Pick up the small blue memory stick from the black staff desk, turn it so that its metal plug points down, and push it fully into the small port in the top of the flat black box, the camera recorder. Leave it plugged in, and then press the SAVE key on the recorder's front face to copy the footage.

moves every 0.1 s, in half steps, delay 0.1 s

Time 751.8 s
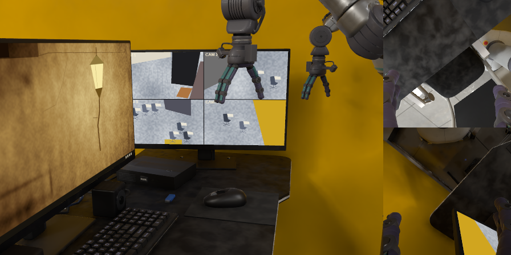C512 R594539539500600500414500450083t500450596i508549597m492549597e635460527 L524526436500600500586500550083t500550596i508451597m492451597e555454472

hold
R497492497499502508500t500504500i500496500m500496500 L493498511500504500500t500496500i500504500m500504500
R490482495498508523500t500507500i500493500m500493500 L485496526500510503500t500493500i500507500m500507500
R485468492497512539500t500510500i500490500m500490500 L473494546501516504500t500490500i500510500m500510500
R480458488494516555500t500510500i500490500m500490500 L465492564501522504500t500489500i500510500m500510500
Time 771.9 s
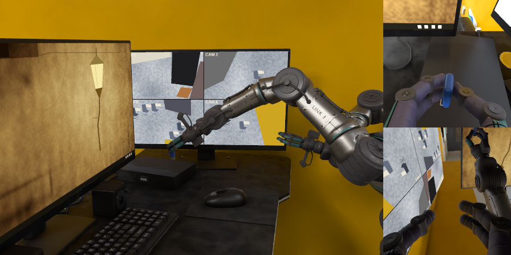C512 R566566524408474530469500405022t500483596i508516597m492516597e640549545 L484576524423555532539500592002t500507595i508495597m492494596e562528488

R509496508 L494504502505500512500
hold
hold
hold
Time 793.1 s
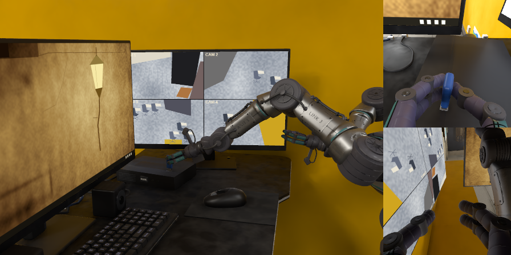C512 R569566527408474530469500405022t500483596i508516597m492516597e643548547 L484584524414542528533504594001t500507595i508495597m492494596e563535494

L503500500
L502500499
L502498499
L502498496
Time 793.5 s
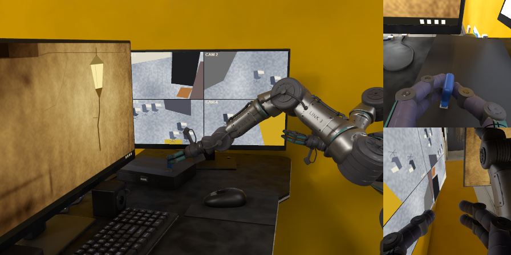C512 R569566527408474530469500405022t500483596i508516597m492516597e643548547 L484584524414542528533504594002t500507595i508495596m492494596e563534494

L502502499
L500504500
L500504500
L500506500
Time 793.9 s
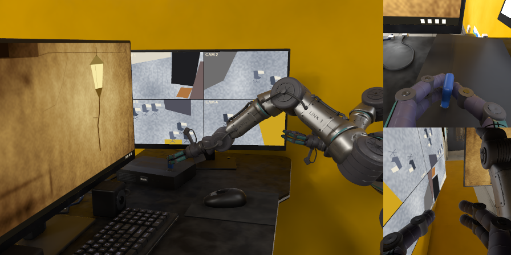C512 R569566527408474530469500405022t500483596i508516597m492516597e643548547 L484584524414542528533504594002t500507595i508495597m492494596e563534494

hold
L499506498
L497502497
L496502498
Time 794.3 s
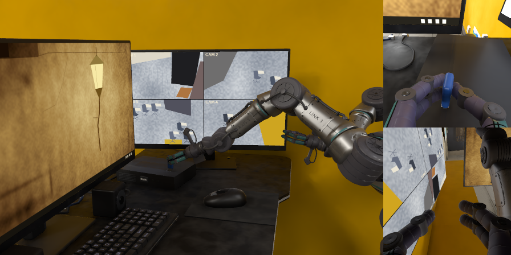C512 R569566527408474530469500405022t500483596i508516597m492516597e643548547 L484584524414542528533504594001t500507595i508495597m492494596e563534494

hold
L497500500
hold
L499502498
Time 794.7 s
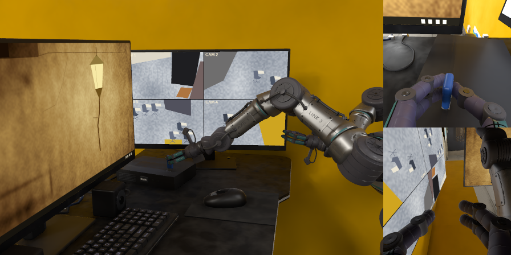C512 R569566527408474530469500405022t500483596i508516597m492516597e643548547 L484584524414542528533504594001t500507595i508495597m492494596e563534493

L499504498
L499506498
L502506499
hold
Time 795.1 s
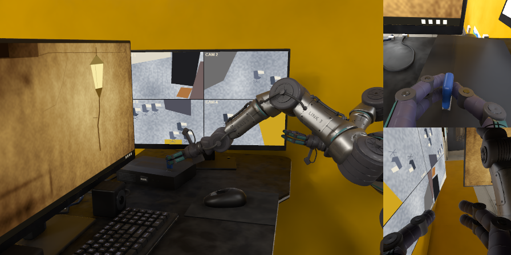C512 R569566527408474530469500405022t500483596i508516597m492516597e643548547 L484584524414542528533504594001t500507595i508495597m492494596e562534493

L500502503
L498502501
hold
L502500499
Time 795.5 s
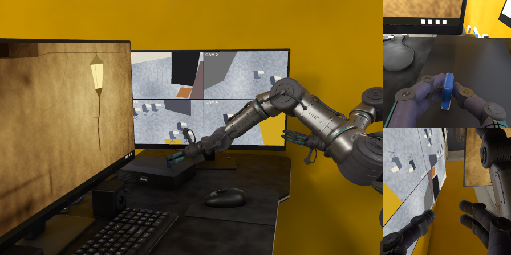C512 R569566527408474530469500405022t500483596i508516597m492516597e643548547 L484584524414542528533504594001t500507595i508495597m492494596e563534494

hold
L498500501
L498498501
hold
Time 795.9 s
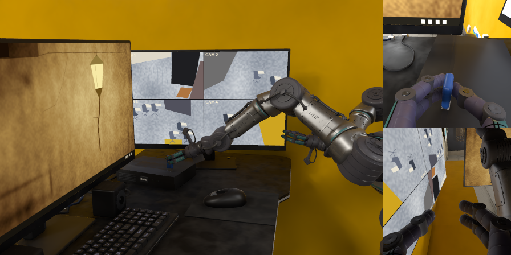C512 R569566527408474530469500405022t500483596i508516597m492516597e643548547 L484584524414542528533504594001t500507595i508495597m492494596e563534493

L502500499
L502504499
L500506500
L500506500
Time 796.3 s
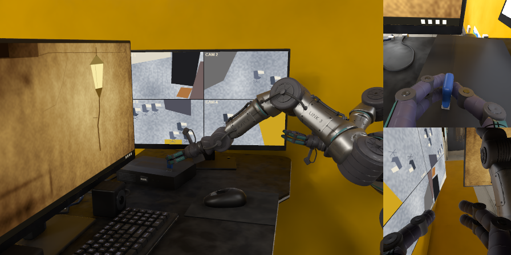C512 R569566527408474530469500405022t500483596i508516597m492516597e643548547 L484584524414542528533504594001t500507595i508495597m492494596e563534494

hold
hold
L500502500
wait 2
L502500499
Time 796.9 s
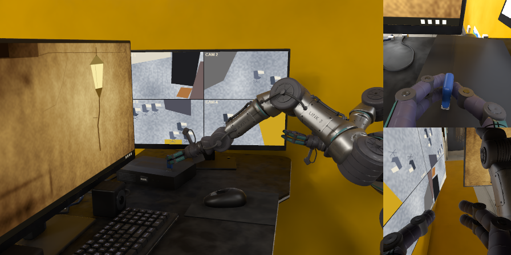C512 R569566527408474530469500405022t500483596i508516597m492516597e643548547 L484584524414542528533504594001t500507595i508495597m492494596e563534494

hold
hold
L499502498
L499504498
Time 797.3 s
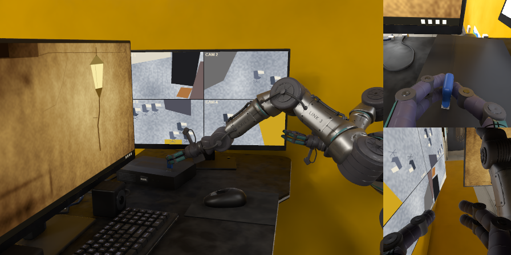C512 R569566527408474530469500405022t500483596i508516597m492516597e643548547 L484584524414542528533504594001t500507595i508495597m492494596e563534493

L499506498
L499508498
L500512500
L500514500
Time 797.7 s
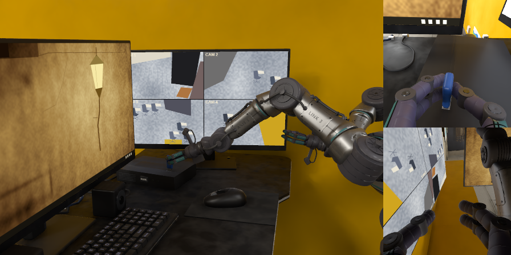C512 R569566527408474530469500405022t500483596i508516597m492516597e643548547 L484584524414542528533504594001t500507595i508495597m492494596e562534493

L502516499
L500518497
L499520498t500474480i500523485m500523486
hold
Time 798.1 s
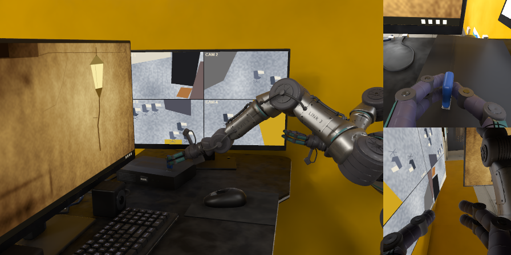C512 R569566527408474530469500405022t500483596i508516597m492516597e643548547 L484584524413541528533504594001t500507595i508495597m492494596e562535493

L500522497
hold
L502522499
hold
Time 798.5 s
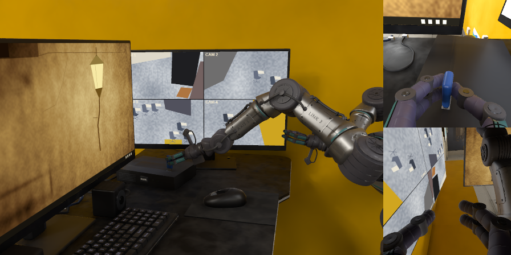C512 R570565527408474530469500405022t500483596i508516597m492516597e643548547 L484585524413540529533504594001t500507594i508494597m492494596e562535493

hold
L499514498
L499504498
L499496498
R497500497t500502500i500498500m500498500 L502488499
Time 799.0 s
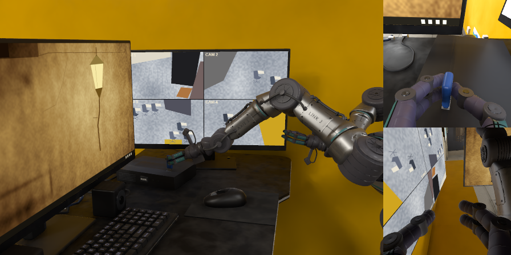C512 R569566527408474530469500405022t500483596i508516597m492516597e643548547 L484584524414542528533504594001t500507594i508494597m492494596e562535493

R491502489t500504499i500497499m500497499 L504472499498498494500
R480506480t500511496i500492497m500491497 L509460498494498487500
R466510469t500501500i500499500m500499500 L524448498486498465500
R454510461t500497501 L541440496479496444500
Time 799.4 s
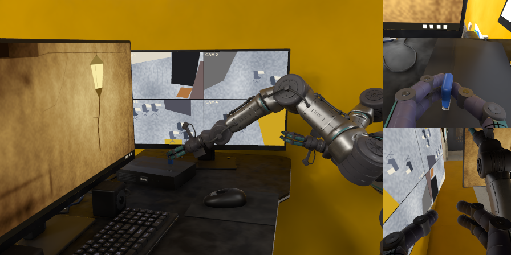C512 R567566525408474530469500405014t500488595i508513596m492513596e640548545 L485579523416547526532505595001t500507594i508494597m492494597e566532494

R452510459t500495502 L564440495475494437500
R452510462e457526468 L580450490473492434500
R454508468 L591462486472492432500
R457506474 L596470484472492432500
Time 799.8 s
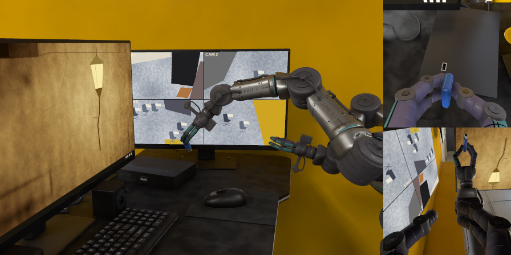C512 R557569516408474530469500405017t500485596i508514597m492514597e630553538 L498568522444582513531506595001t500507594i508494597m492494597e573529495

R460502481 L599480481472492432500
R463500487 L598488480473492434500
R468498493 L587498482477494438500
R475496498 L571504485480496446500
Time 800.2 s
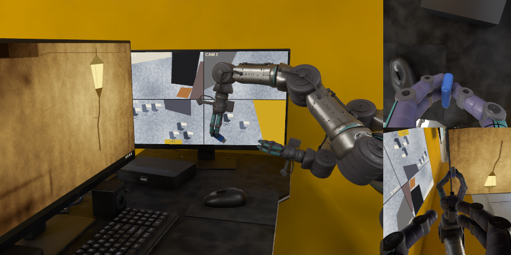C512 R548569512408474530469500405017t500485596i508514597m492514597e624555532 L519563519490599492529511595001t500507594i508494597m492494597e571527493

R483496501 L549506487487496466500
R488498502 L529506491494498487500
L515504496499500496500
hold
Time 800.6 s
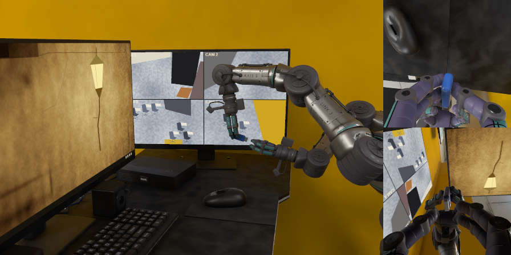C512 R544569512408474530469500405017t500485596i508514597m492514597e623556529 L531564516516597482530512595001t500507594i508494597m492494597e571527493

hold
Li500524484m500524484
R498498501t500501500i500499500m500499500
R485494504502500496500t500505498i500497499m500497499
R474490506502498493500t500501500i500499500m500499500
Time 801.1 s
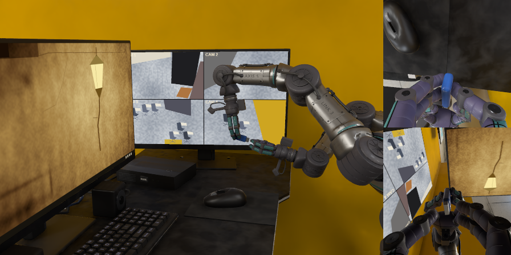C512 R543569512408474530469500405017t500485596i508514597m492514597e623556529 L532564516516597483530512595001t500507594i508494597m492494597e571527493

R474490506502498493500
R483492504t500500501i500500501m500499501
Rt500504500i500496500m500496500
R498500501t500505500m500495500
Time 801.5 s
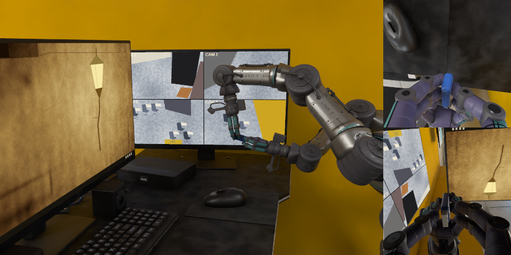C512 R538567513407477528470503405014t500487596i508513597m492513597e622554527 L532564516516597483530512595001t500507594i508494597m492494597e571527493

Rt500505500i500495500m500494500
Rt500499500i500495500m500495500
Rt500499500i500495500m500495500
Ri500495500m500499500
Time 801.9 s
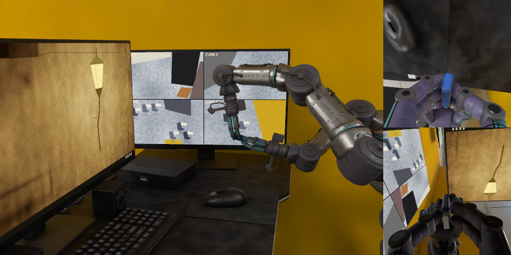C512 R538567513407477528470503405006t500490596i508508597m492507597e622554527 L531564516516597483530512595001t500507594i508494597m492494597e571527493

Rt500503499i500499499m500498499
Rt500509496i500496497m500494497
Rt500515493i500491495m500489495
Rt500517491i500488494m500487493
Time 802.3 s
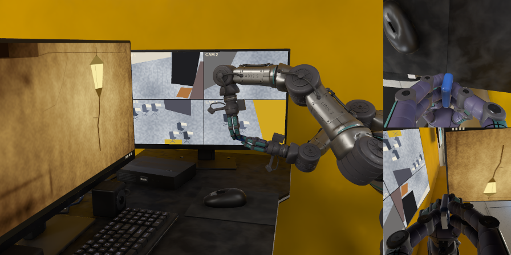C512 R538567513407477528470503405005t500490596i508506597m492506597e622554527 L532564516516597483530512595001t500507594i508494597m492494597e571527493

Rt500515492i500488494m500486493
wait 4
Lt500486492i500513493m500513493
Lt500501500i500501500m500501500
Li500499500m500499500
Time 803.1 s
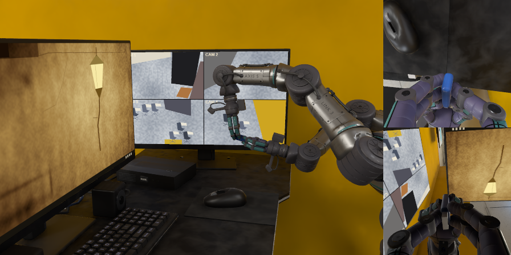C512 R538567513407477528470503405003t500491595i508506596m492506597e622554527 L532564516516597483530512595002t500507594i508494597m492494597e571527493

hold
Lt500500499i500499500m500499500
hold
Lt500504500i500495500m500495500
Lt500510501i500490500m500491500
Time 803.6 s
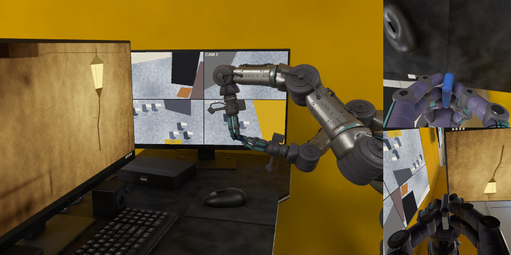C512 R538567513407477528470503405003t500491595i508506596m492505597e622555527 L532564516516597483530512595007t500510595i508492597m492491597e571527493

Lt500511501i500491499m500491499
Lt500506501
Lm500497500
Lt500499500
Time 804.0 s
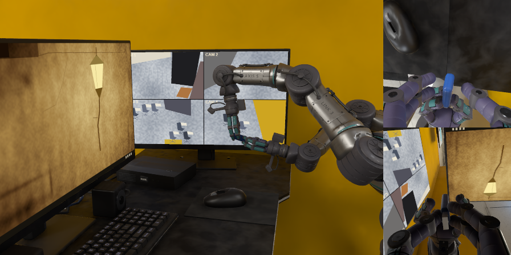C512 R538567513407477528470503405003t500491595i508506596m492505597e622554527 L532564516516597483530512595025t500520596i508483597m492483597e571527493

Lt500499500
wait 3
R500498500490496503500
R500498500468490511500e506522513
R500500500445486518500 L502500499503500500500
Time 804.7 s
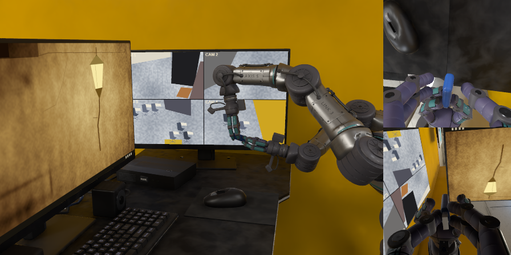C512 R538567513407477528471500404003t500491595i508506596m492505597e622555528 L532564516516597483530512595025t500519596i508482596m492482597e571527493

R500500500427480522500 L502498499504500499500
R501500502418478527500 L502498499
R500500500417478529500e509554511 L500500500504500499500
R500500500414478528500
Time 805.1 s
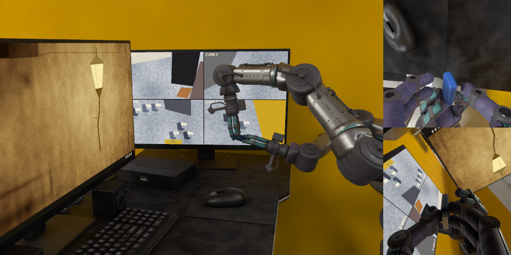C512 R538567513407477527488449415003t500491595i508506596m492505597e623563531 L532564516517597484530510595025t500519596i508482596m492482597e571526493

R501500502414478528500 L502498499504500499500
R500500500417478529500
R500500500417478529500e508550494 L502498499502500499500
R502500499414476528500 L500500500504500499500
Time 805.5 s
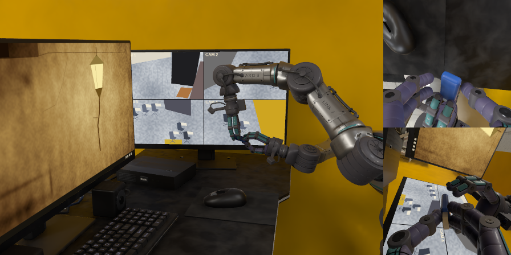C512 R538567514407475527514408463003t500491595i508506596m492505597e625574531 L532564515518598487530507595025t500519596i508482596m492482597e572525492

R501500502414476528500 L500500500
R500498500417478529500e506548479 L502498499503502500500
R500500500417478529500 L502498499503502497500
R500500500414478528500 L500500497503500497500
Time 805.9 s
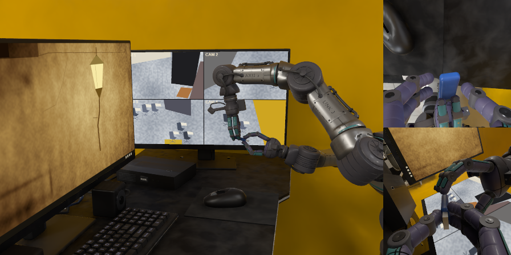C512 R538567514407474528534410528003t500491595i508506596m492505597e626585528 L532564515518598489530505595025t500519596i508482596m492482597e572525492

R500500500414478528500 L499500498503500500500
R502500499415478527500 L500498500503500500500
R502500499417478529500e501518483 L502498499504500499500
R500498500425480526500e499502496 Lt500497500i500503500m500504500
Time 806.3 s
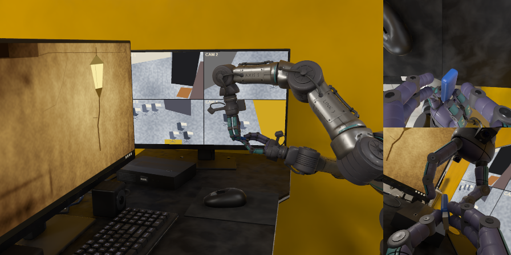C512 R538567514408474529538454580003t500491595i508506596m492505597e627593522 L532564515519598492531502595025t500519596i508482596m492482597e572524491

R500500500443484519500e498498501 L500500500502500499500t500496500i500504500m500505500
R500500500465490511500 Lt500496500i500504500m500506500
R500500500485496504500 Lt500496500i500504500m500506500
Lt500496500i500504500m500506499
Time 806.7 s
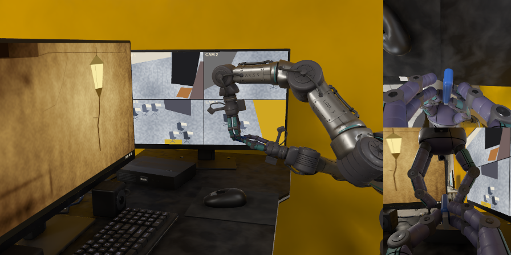C512 R538567514408474530531498595003t500491595i508506596m492505597e627593522 L532564515520598493531500595018t500515596i508485596m492486597e572524491

Lt500496500i500504500m500506499
Lt500496500i500504500m500505500
Lt500496500i500504500m500504500
Lt500496500i500504500m500505500
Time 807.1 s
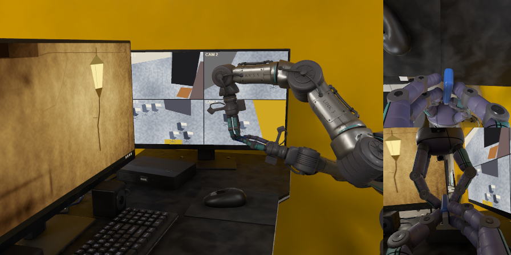C512 R538567514408474530531500595003t500491595i508506596m492505597e627593522 L532564515520598493531500595008t500511596i508490597m492492597e572524491

Lt500501500i500505500m500499500
Lt500501500i500505500
Lt500495498i500502499m500504498
Lt500488495i500505497m500510496
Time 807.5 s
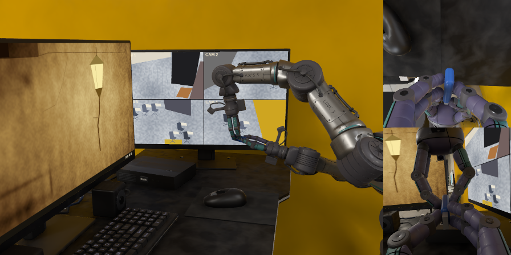C512 R538567514408474530531500595003t500491595i508506596m492505597e627593522 L532564515520598493531500595007t500511596i508493597m492492597e572524491

Lt500483491i500510494m500513494
Lt500483491i500512494m500514494
Lt500492497i500506498m500507498
Lt500501500i500500501m500499500
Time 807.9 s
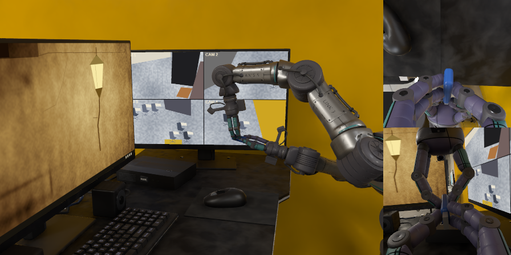C512 R538567514408474530531500595003t500491595i508506596m492505597e627593522 L532564515520598493531500595003t500508595i508493596m492494597e572524491

Lt500501500i500499500
Lt500501500i500499500
Lt500501500i500499500m500499500
Lt500502500i500498500m500499500
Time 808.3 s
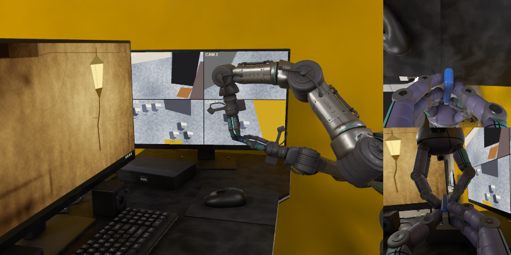C512 R538567514408474530531500595003t500491595i508506596m492505597e627593522 L532564515520598493531500595007t500510596i508492597m492492597e572524491

Lt500505500i500495500m500495500
Li500495500m500494500
hold
Rt500514494i500487494m500486493 Lt500501500
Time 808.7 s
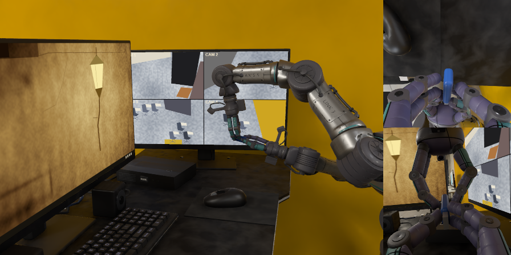C512 R538567514408474530531500595003t500491595i508506596m492505597e627593522 L532564515520598493531500595014t500514596i508488597m492489597e572524491

hold
hold
hold
hold
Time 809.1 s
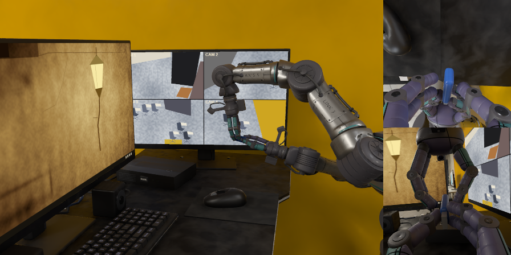C512 R538567514408474530531500595003t500491596i508505596m492505597e627593522 L532564515520598493531500595018t500515596i508486597m492486597e572524491

Rt500515492i500489494m500487493 L500502500502500499500
L499502498500498494500
L497502500499496493500
L496502501498498494500
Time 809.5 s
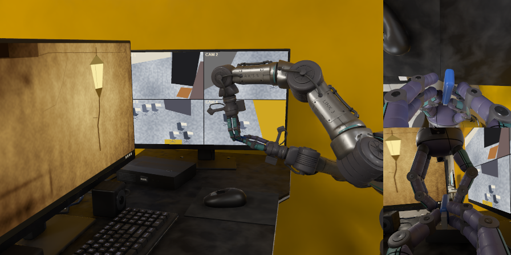C512 R538567514408474530531500595003t500491596i508505596m492505597e627593522 L532564515522597494530500595018t500515596i508486597m492486597e571524490

L498502501499498496500
hold
hold
Lt500498500i500503500m500502500
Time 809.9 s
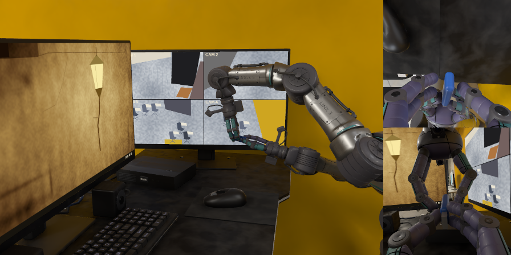C512 R538567514408474530531500595003t500491596i508505596m492505597e627593522 L531565515525597493529499596018t500515596i508486597m492486597e569526490

Lt500495500i500506500m500506500
Lt500495500
Lt500495500i500506500m500506500
Lt500495500i500506500m500506500
Lt500495500i500506500m500506500
